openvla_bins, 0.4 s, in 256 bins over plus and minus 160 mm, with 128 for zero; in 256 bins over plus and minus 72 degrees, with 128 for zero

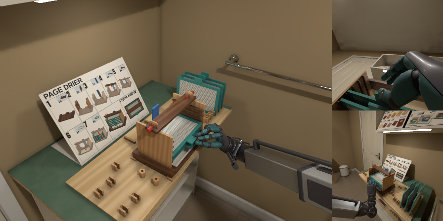R 124 107 874, -97 5 -26, 13 -74 -65, 16, tips 15 32 122, 24 63 123, 6 63 123, -8 31 78, -18 32 70. Base. Camera 695, 2 -82 -57

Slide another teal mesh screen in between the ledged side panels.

141 126 126 122 133 129 44 128 128 128 128 128 128 128 128 128 128 128 128 128 128 128 128 128 128
